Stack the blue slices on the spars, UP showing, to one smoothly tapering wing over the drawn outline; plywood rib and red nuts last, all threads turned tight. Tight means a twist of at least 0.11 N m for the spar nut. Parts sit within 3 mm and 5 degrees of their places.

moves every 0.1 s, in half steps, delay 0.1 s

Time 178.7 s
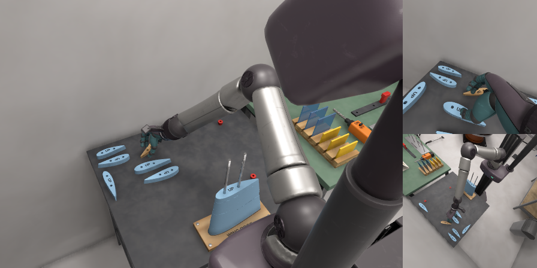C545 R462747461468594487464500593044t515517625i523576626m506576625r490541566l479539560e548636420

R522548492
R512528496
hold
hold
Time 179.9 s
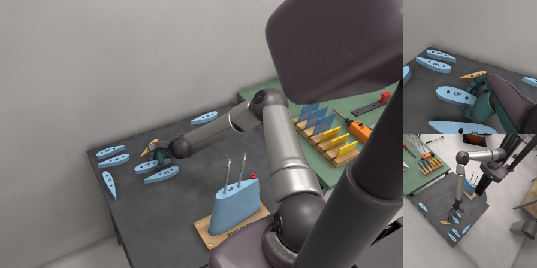C545 R465760462467594489468500595036t515523624i523573625m506574625r490540566l478539560e552650422

hold
Rr500500499
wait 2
Rt500506500i500493500m500493500
Rt500512500i500487500m500487500
Ri500487499
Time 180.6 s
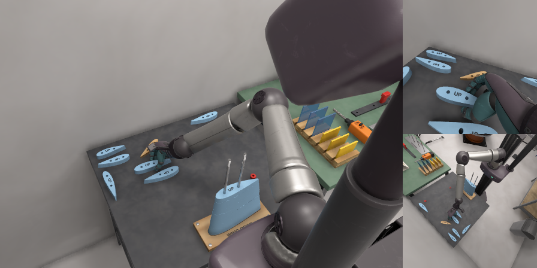C545 R465760462467594489468500595027t515526624i523567626m506567626r490540566l478539560e552650422

Rt500506500i500496499m500494499
Rt501508498i499496498m500497498l501500499
Rt502518494i499492497m499494496r500500497l501500497
R501496498t502524491i498488496m499490495
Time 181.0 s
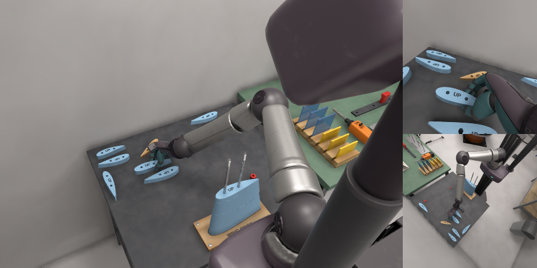C545 R465760462467594489468500595023t515527625i524565626m506564625r490540565l479539559e552650422

R501476498t502520494i499490497m499491496r500500497l501500497
R503452497t501515496i499491498m500493498r500500497l501500497
R518428485
R536416470r500500497l500500498e539420492
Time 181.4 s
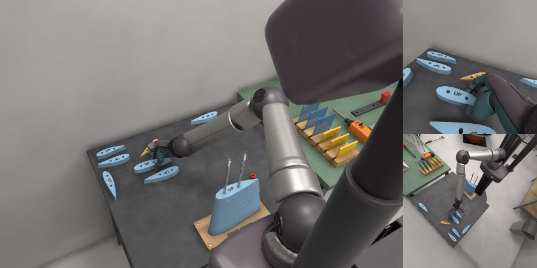C545 R465756461467594489468500595022t515527624i524565626m506564625r490540562l479539556e553644422

R551398454500496500500m500493497r500500497l500500498e560402484
R562380443500494500500t501516495i498491497l500500498e568384472
R565366438500492500500t502519494i498489496m499491496r500501497l500501498e569368458
R567362434498492499500t502521493i498488496e562358443
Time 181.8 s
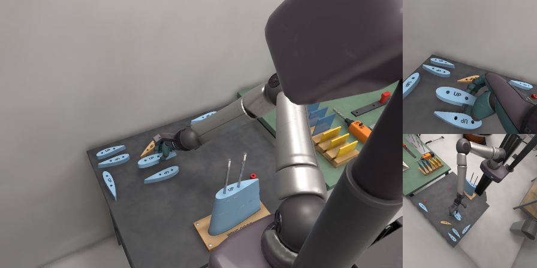C545 R474738454467594489467499594022t515527624i524565626m507564625r491540559l479539553e564626418

R567360434498492499500t502522493m499490496l500501499
R568360436498490499500r499501499l500501499
R569360439
R573362440498494499500
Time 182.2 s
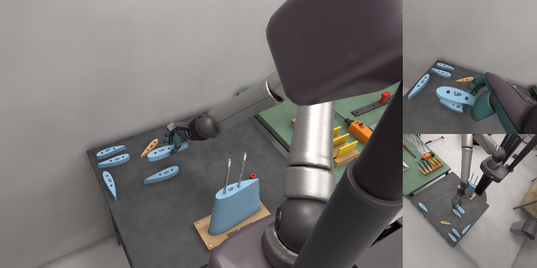C545 R485715444468594488462499593022t515527624i523564625m506564625r490541557l479541552e573601404

R577364441m500491496r500502499l500501499
R580364443
R587368443
R594372441
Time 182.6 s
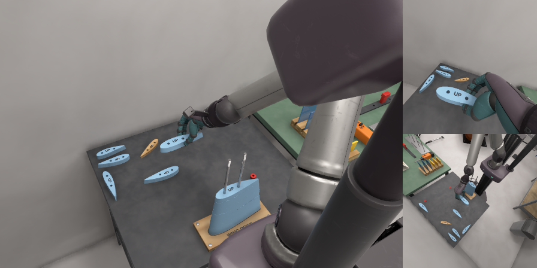C545 R498692434469594487461500592022t515527624i523564625m506564625r490543556l478542551e574577377

R601382437e453418290
R607392433
R612408424
R617424417
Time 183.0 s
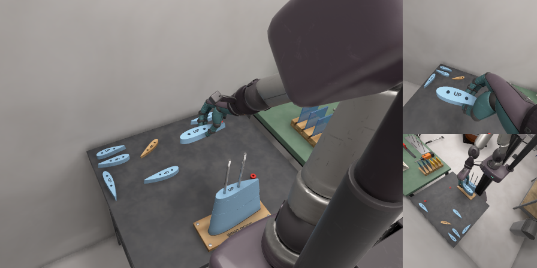C545 R515673424469594487461500592022t515527624i523564625m506564625r490543556l478542551e563565341

R610446417
R595466424
R575484439
R555496455
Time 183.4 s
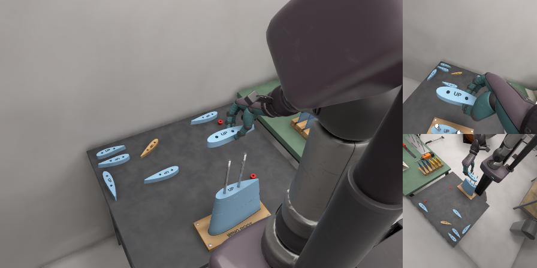C545 R534664409469594487461500592022t515527624i523564625m506564625r490543556l478542551e544566323

R534500474
R517500487500498500500
Rt501516496i499492498m500495498
hold
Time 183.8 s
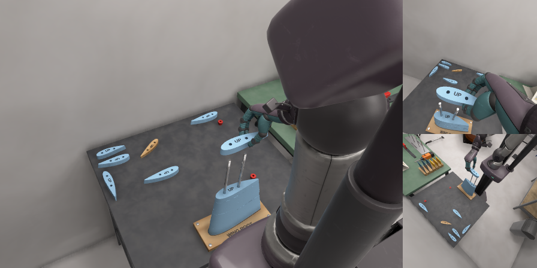C545 R538664406469594487461500592022t515527624i523564625m506564625r490543556l478542551e542567322

Rm500494498
hold
hold
hold
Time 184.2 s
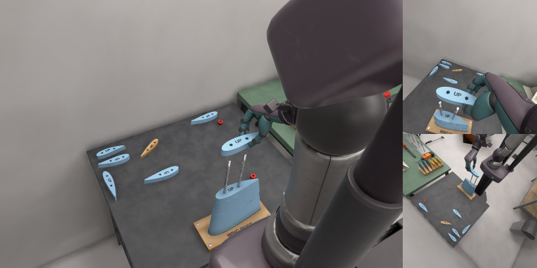C545 R538664406469594487460500592022t515527624i523565626m506565625r490543556l478542551e542567322

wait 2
R499504483
R499506466500502500500
R500508462
R501508473500502500500
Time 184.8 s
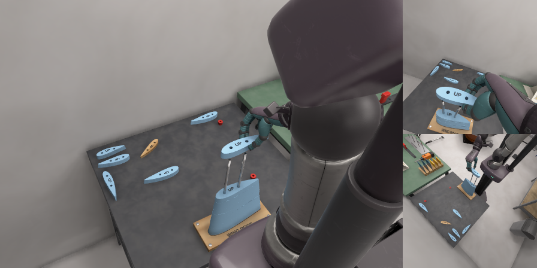C545 R538665402469594487461500592022t515527624i523565626m506565625r490543556l478542551e538568318

R501510485
R502510494
R503510499
R502510501
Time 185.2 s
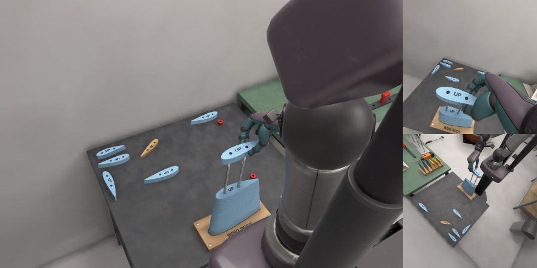C545 R538667400468594487462500592022t515527624i523565626m506565625r490543556l478542551e538568318

R502512501
R502512501
hold
hold
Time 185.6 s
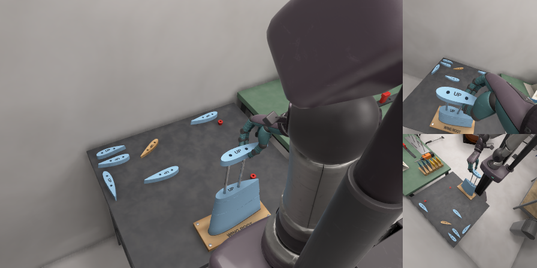C545 R538669400468594487462500592022t515527624i523565626m506565625r490543556l478542551e540568319

hold
hold
R503524503
R504544508
R503542505
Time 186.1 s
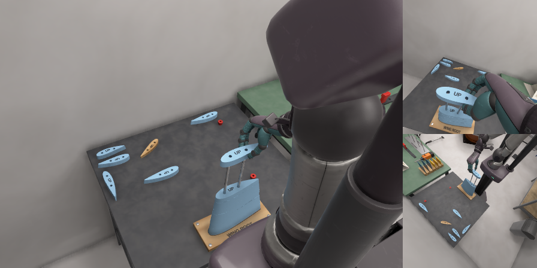C545 R538672400468594487461500592022t515527624i523565626m506565625r490543556l478542551e543567322

R502522501
R500504494t502517495
R498498489t502519494i499490497m499492497
R496500494t502521493i499488497m499491497
